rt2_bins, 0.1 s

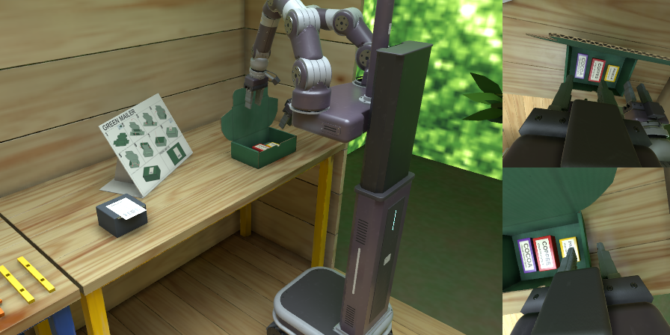R 435 -159 117, 49 0 -87, 1 -100 1, 41. L 464 26 248, 18 -1 -98, 1 -100 1, 48. Base. Camera -742 1306 826, 62 -65 -45, -72 -69 1

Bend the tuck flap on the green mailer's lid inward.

0 128 128 128 128 128 128 145 141 128 141 128 123 129 126 128 128 128
